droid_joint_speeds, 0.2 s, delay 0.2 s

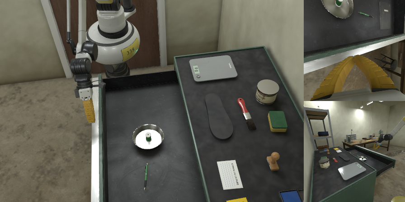R joints 59 40 141 9 62 72, 417 -562 870, 37 -33 -87, 64 -59 49, 0. Torso joints 82. Camera 1315 -1129 2082, -46 50 -74, 78 62 -6

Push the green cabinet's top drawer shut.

[0.06, 0.31, 0.23, 0.00, 0.04, 0.01, 1.00, 0.000]
